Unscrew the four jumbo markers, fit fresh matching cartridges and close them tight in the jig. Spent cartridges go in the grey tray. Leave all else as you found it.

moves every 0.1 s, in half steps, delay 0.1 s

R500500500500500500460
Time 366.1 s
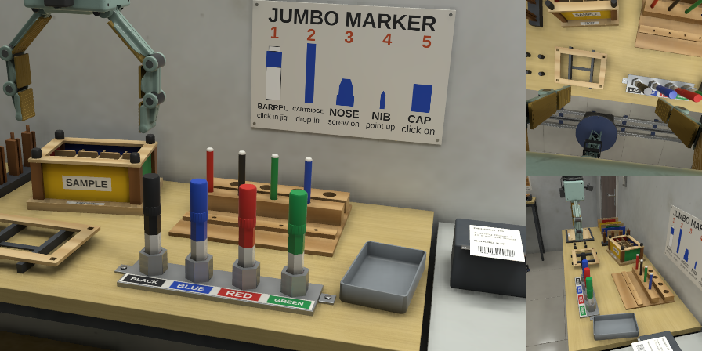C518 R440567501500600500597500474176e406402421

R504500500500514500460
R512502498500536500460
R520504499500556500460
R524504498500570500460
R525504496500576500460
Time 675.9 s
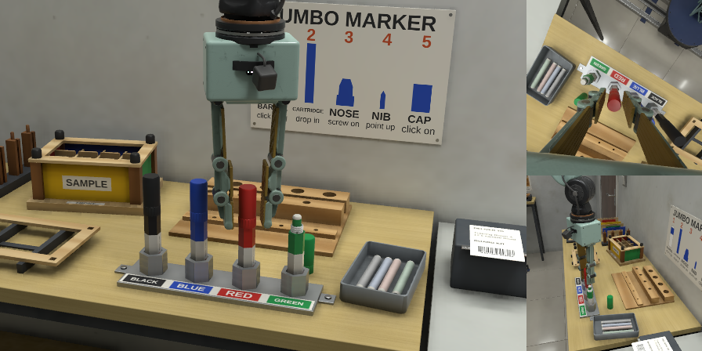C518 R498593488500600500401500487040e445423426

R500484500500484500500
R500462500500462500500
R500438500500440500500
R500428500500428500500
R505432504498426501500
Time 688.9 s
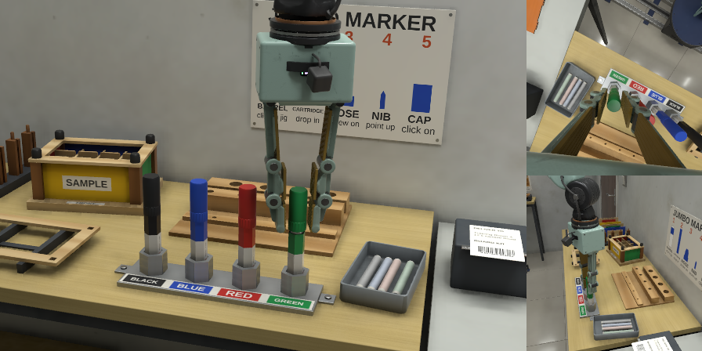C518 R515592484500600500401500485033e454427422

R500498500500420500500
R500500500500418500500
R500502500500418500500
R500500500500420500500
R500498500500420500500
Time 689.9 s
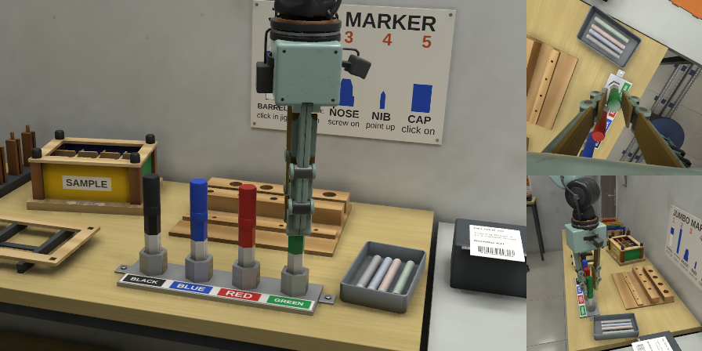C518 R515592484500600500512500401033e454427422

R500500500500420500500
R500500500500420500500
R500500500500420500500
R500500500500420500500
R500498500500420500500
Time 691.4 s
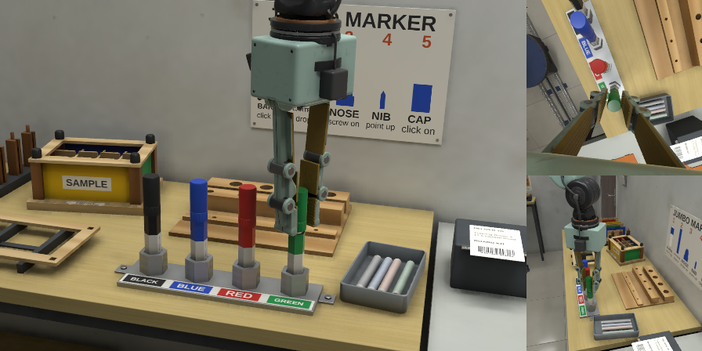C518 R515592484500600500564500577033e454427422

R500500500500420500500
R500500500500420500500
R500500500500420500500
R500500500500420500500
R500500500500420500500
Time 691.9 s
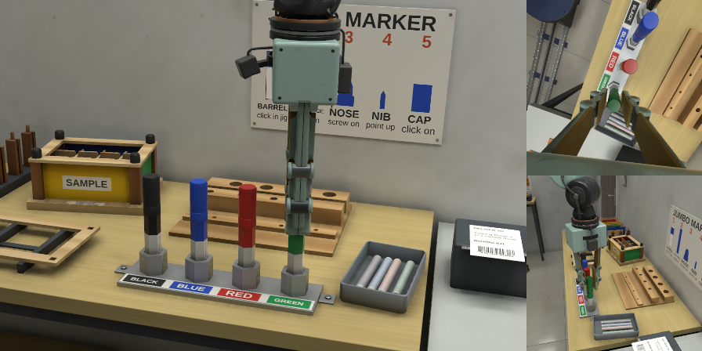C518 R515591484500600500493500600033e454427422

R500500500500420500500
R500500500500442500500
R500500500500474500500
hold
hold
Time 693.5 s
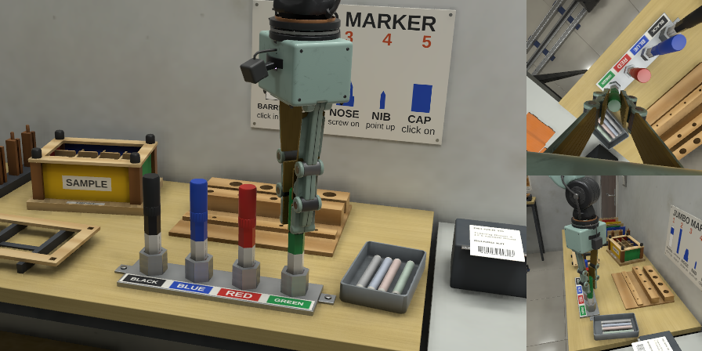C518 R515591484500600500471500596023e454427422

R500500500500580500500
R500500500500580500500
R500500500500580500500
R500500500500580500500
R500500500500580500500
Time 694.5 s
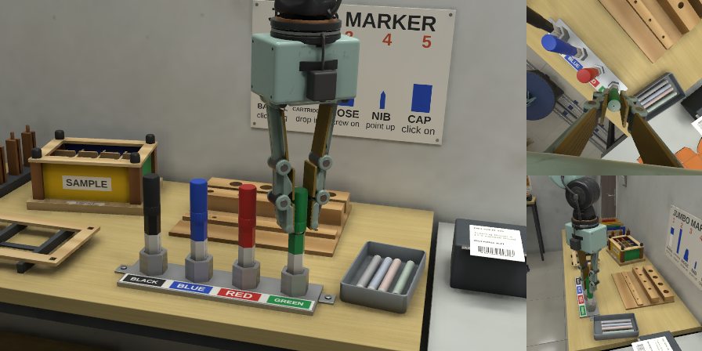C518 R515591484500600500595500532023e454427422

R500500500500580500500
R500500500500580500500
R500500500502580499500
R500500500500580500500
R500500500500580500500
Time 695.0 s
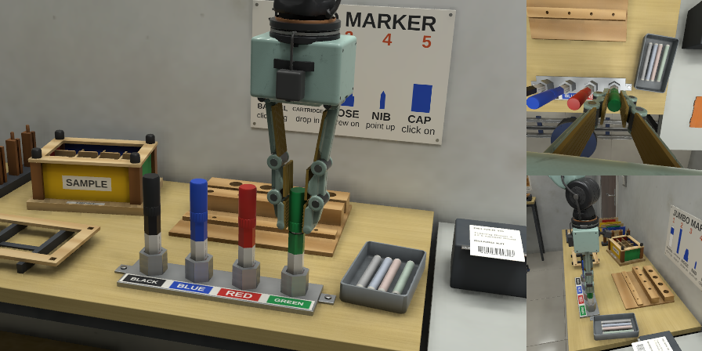C518 R515592484500600500590500457023e454427422

R500500500500582500500
R500500500502580499500
R500500500500580500500
R500500500500580500500
R500502500500580500500
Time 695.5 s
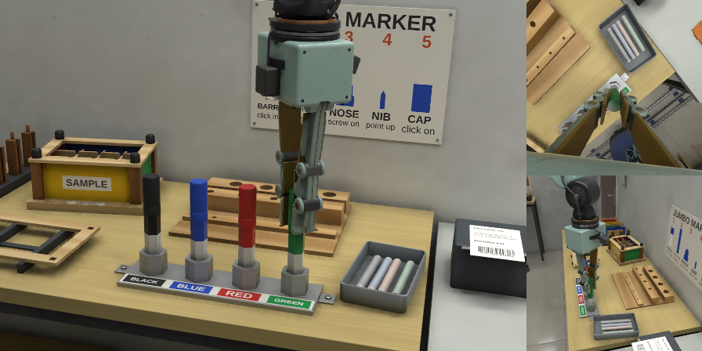C518 R515592484500600500534500406023e454427422

R500502500502580499500
R500502500502582499500
R500502500500582500500
R500502500500580500500
R500502500500580500500
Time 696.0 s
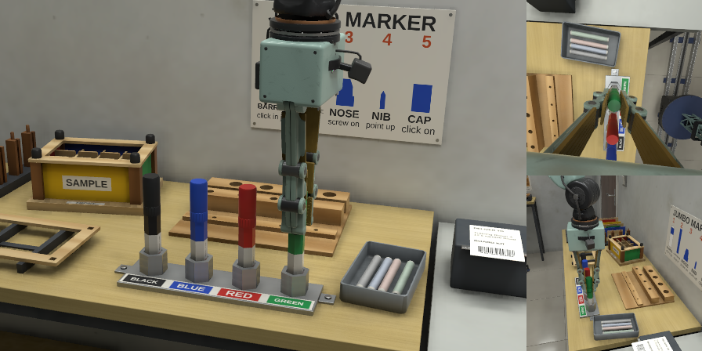C518 R515592484500600500458500409023e454427422

R500502500502580499500
R500502500500580500500
R500502500500580500500
R500502500500580500500
R500502500502582499500
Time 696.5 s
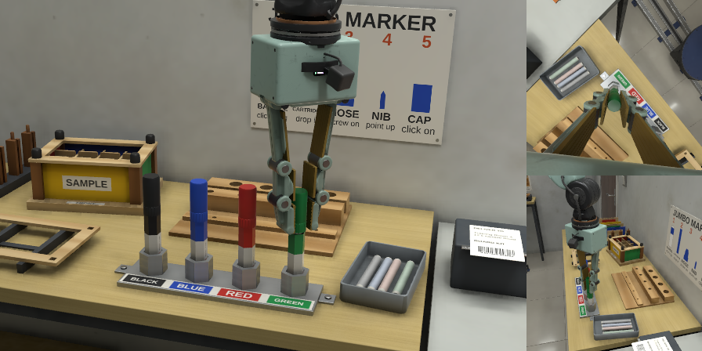C518 R515592484500600500407500463023e454427422

R500502500500580500500
R500502500500580500500
R500502500500580500500
R500502500500568500500
R500502500500536500500
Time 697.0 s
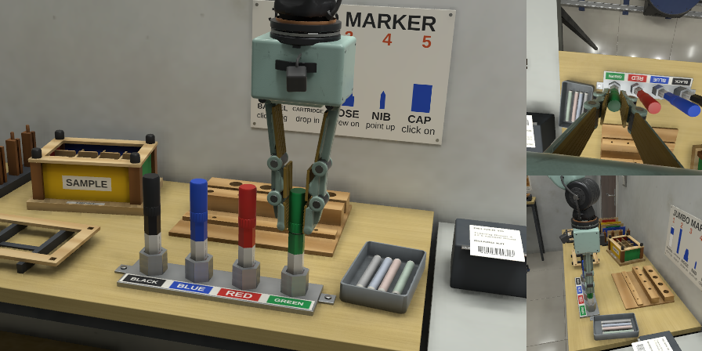C518 R515592484500600500408500538023e454427422

R500502500500510500500
hold
hold
R500502500500500500510
hold
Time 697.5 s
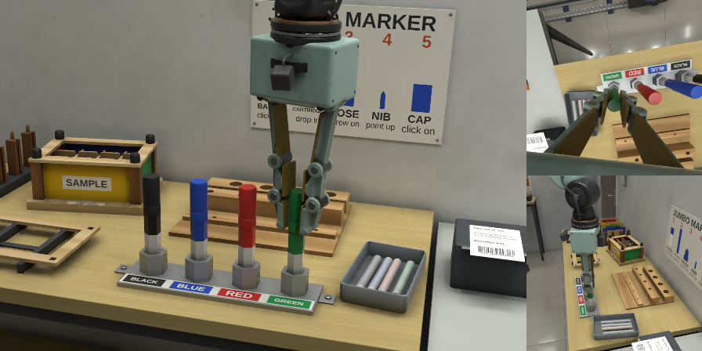C518 R515592484500600500415500553023e454427422

hold
hold
R500498500500486500500
R500498500500454500500
R500500500500428500500
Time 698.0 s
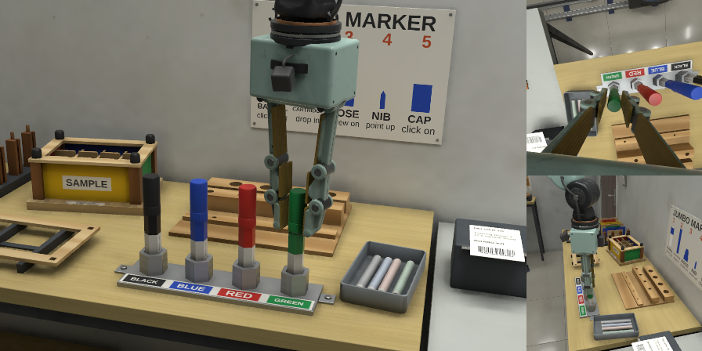C518 R515592484500600500413500550033e454427422

R501500502500420500500
R500500500500420500500
R500500500500420500500
R500500500500420500500
R500500500500418500500
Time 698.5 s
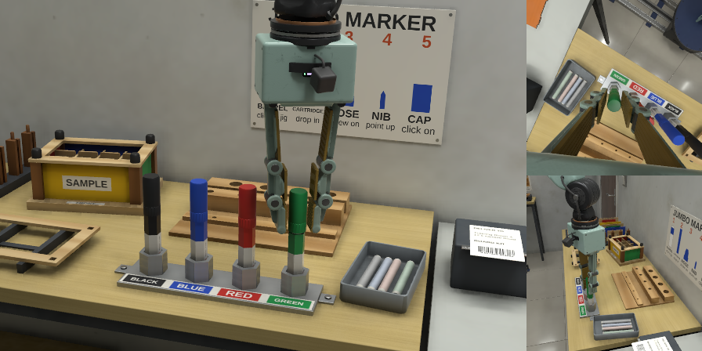C518 R515592484500600500402500480033e454427422

R500500500500418500500
R500500500500420500500
R500500500500420500500
R500500500500420500500
R500500500500420500500
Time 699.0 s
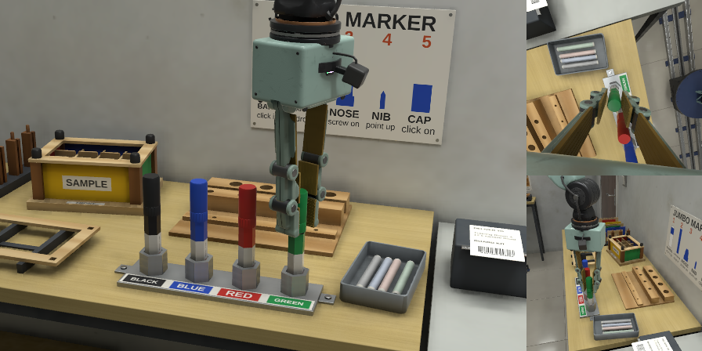C518 R515592484500600500445500417033e454427422

R500500500500420500500
R500500500500420500500
R500500500500420500500
R500500500500420500500
R500500500500420500500
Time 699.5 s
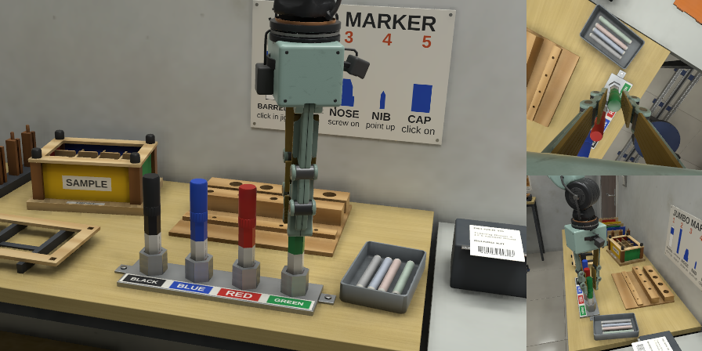C518 R515592484500600500518500402033e454427422

R500500500500420500500
R500500500500420500500
R500500500500418500500
R500500500500420500500
R500500500500420500500
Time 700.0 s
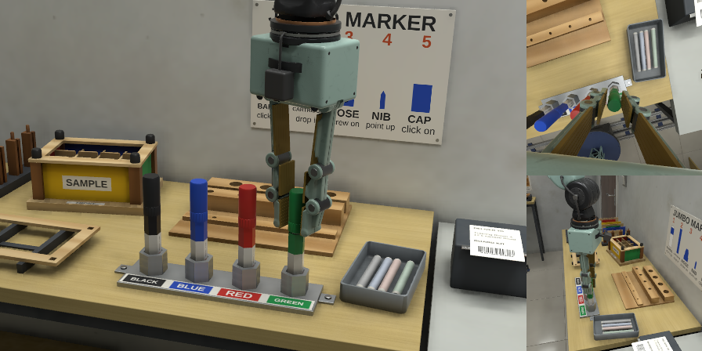C518 R515592484500600500582500442033e454427422

R500500500500420500500
R500500500500420500500
R500500500500420500500
R500500500500418500500
R500500500500420500500
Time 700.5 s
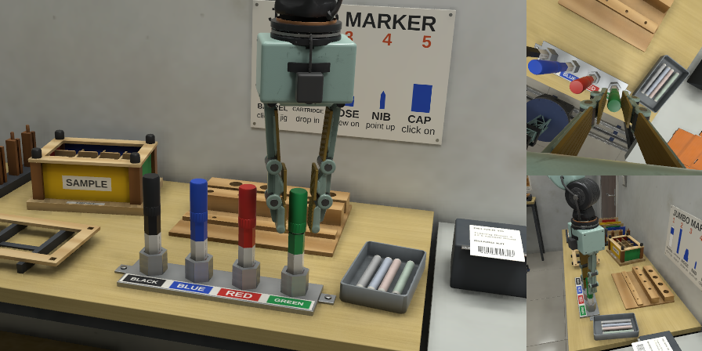C518 R515592484500600500599500515033e454427422

R500500500500420500500
R500500500500420500500
R500500500500420500500
R500500500500420500500
R500500500500420500500
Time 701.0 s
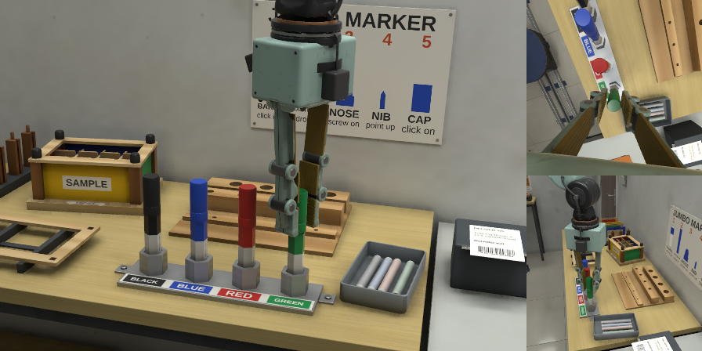C518 R515592484500600500560500580033e454428422

R500500500502420499500
R500500500502420499500
R500498500500420500500
R500500500500420500500
R500500500500420500500
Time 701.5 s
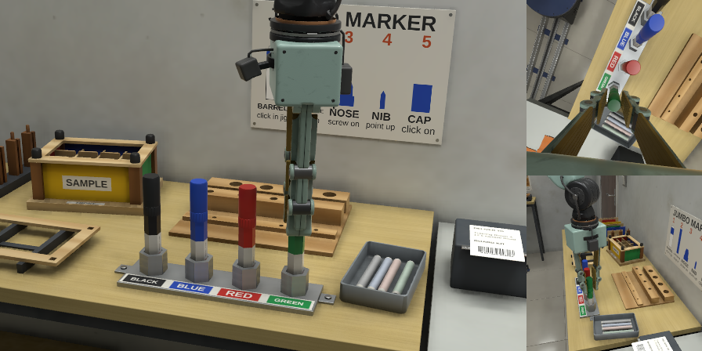C518 R515592484500600500487500599033e454427422

R502500499500438500500
R500500500500470500500
hold
hold
hold
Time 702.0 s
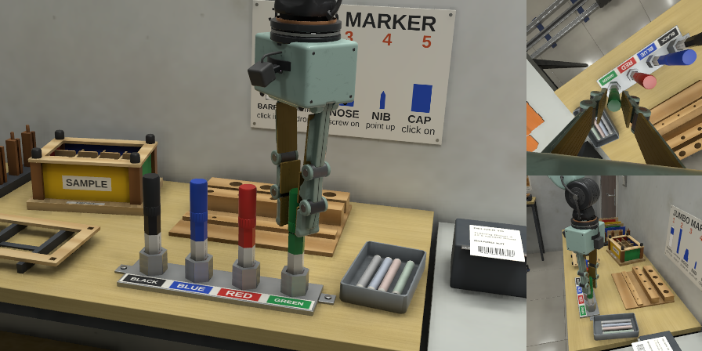C518 R515592484500600500446500584033e454427422

R500500500500500500467
hold
hold
hold
hold
hold
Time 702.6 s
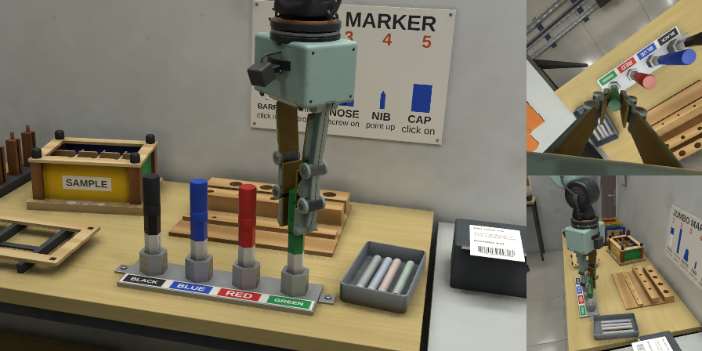C518 R515592484500600500446500584024e454427422

R500500500500520500500
R500502500500552500500
R500502500500574500500
R500502500500580500500
R500502500500580500500
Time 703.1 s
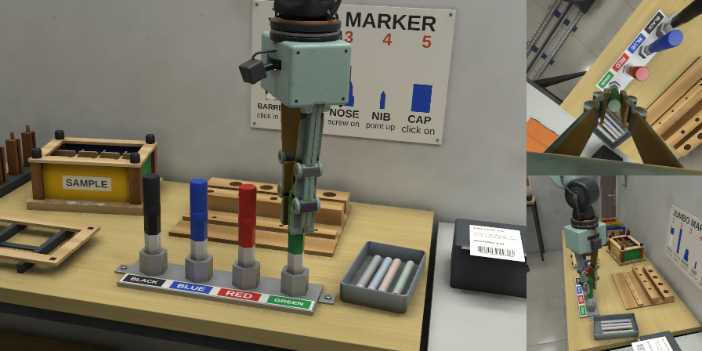C518 R515592484500600500477500597023e454427422

R500502500500580500500
R500502500500580500500
R500502500500580500500
R500502500501580502500
R500502500501580502500
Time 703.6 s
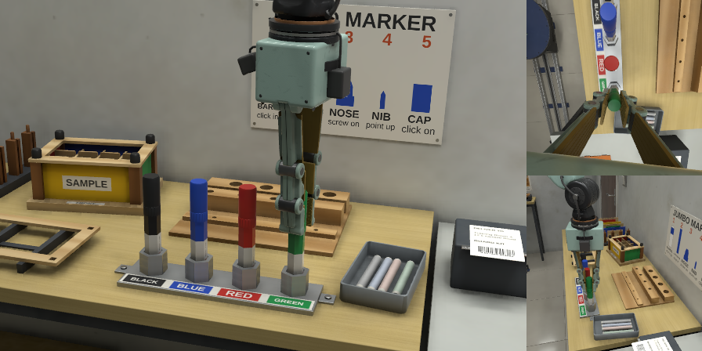C518 R515592484501600500551500586023e454427422

R500502500500582500500
R500502500500582500500
R500502500500580500500
R500502500501580502500
R500502500501580502500
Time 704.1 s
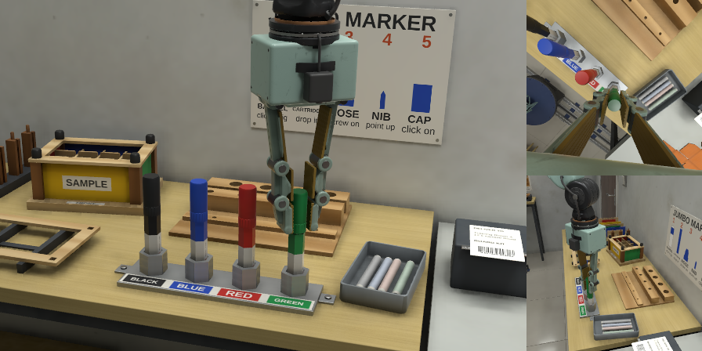C518 R515592484501600500597499526023e454427422

R500502500500580500500
R500502500500580500500
R500502500500582500500
R500502500501582502500
R500502500501580502500
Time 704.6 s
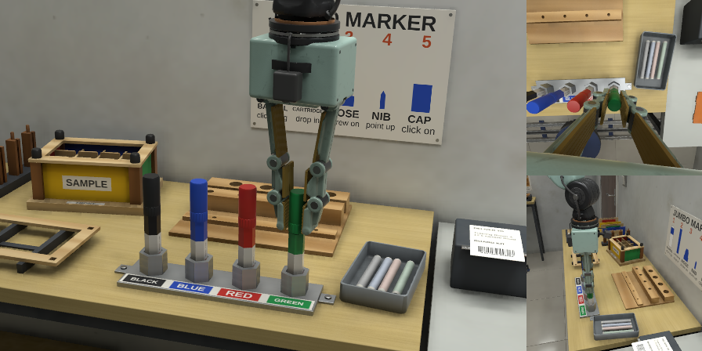C518 R515592484501600500587499451023e454427422

R500502500500580500500
R500502500500580500500
R500502500500580500500
R500502500501580502500
R500502500500580500500
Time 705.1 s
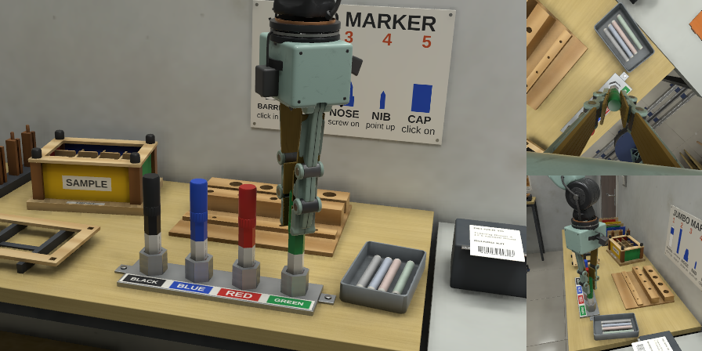C518 R515592484500600500528500404023e454427422

R500502500500580500500
R500502500502582499500
R500502500502582499500
R501502502500580500500
R501502502500578500500
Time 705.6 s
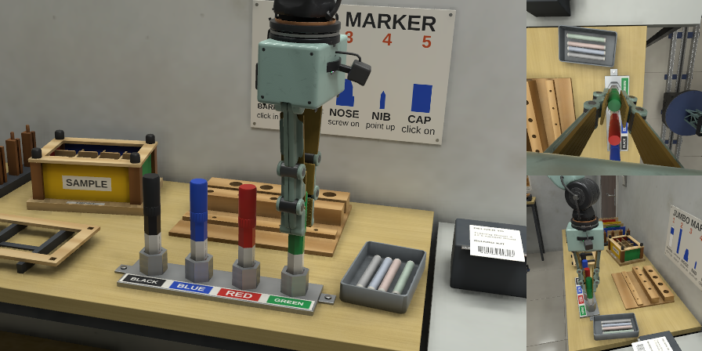C518 R515592484500600500453500412023e454427422

R500502500502580499500
R500502500502580499500
R500502500500580500500
R501502502500582500500
R500502500500582500500
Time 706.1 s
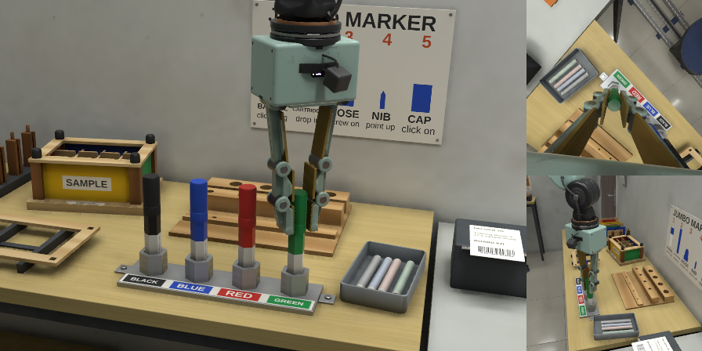C518 R515592484500600500405500469023e454428422

R500502500500580500500
R500502500500580500500
R500504500500578500500
R500502500500554500500
R500502500500522500500
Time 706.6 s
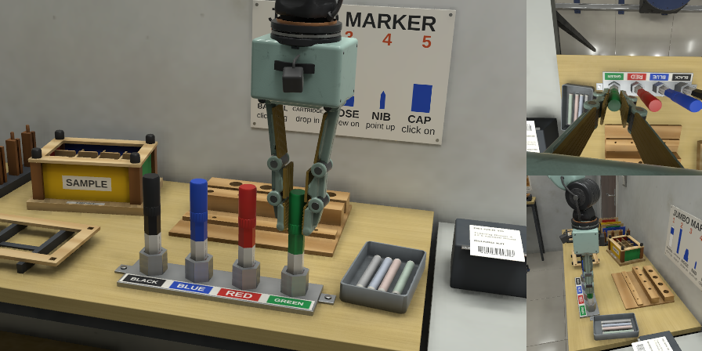C518 R515592484500600500410500544023e454428422

hold
R500502500500500500500
R500502500500500500510
hold
hold
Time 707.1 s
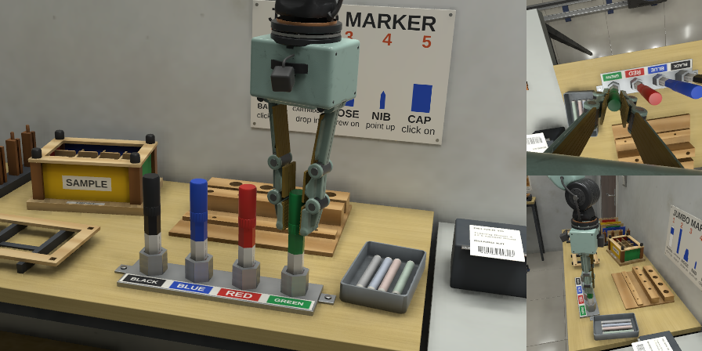C518 R515592484500600500415500553028e454428422

hold
hold
R500500500500476500500
R500500500500444500500
R500500500500428500500
R500500500500424500500
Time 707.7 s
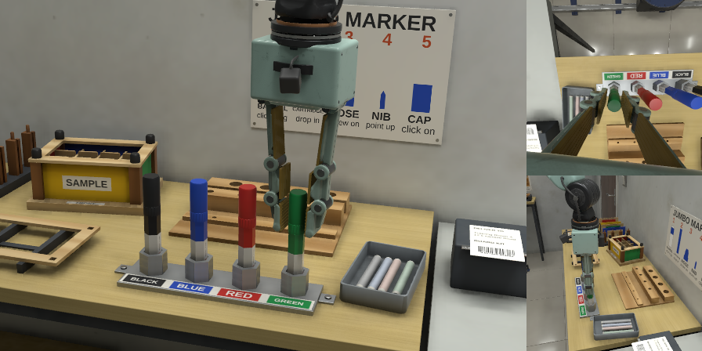C518 R515592484500600500406500535033e455428422

R500500500500424500500
R501500502500424500500
R500500500500424500500
R500500500500424500500
R500500500500424500500
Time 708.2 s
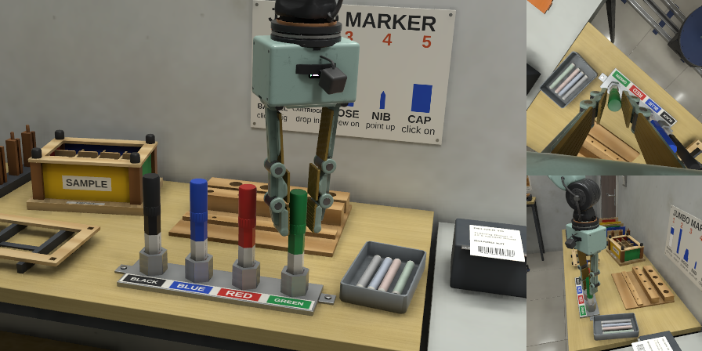C518 R515592484500600500407500464034e454428422

R500500500500424500500
R500500500500424500500
R500498500500424500500
R500500500500424500500
R500500500500424500500
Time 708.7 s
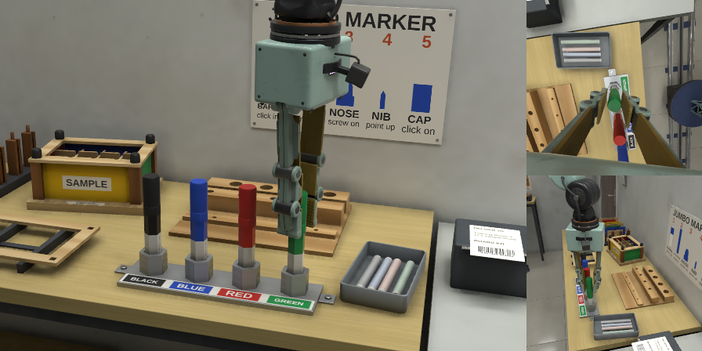C518 R515592484500600500455500411033e454428422

R500500500500424500500
R500500500500424500500
R500500500500424500500
R500500500500426500500
R500500500500448500500
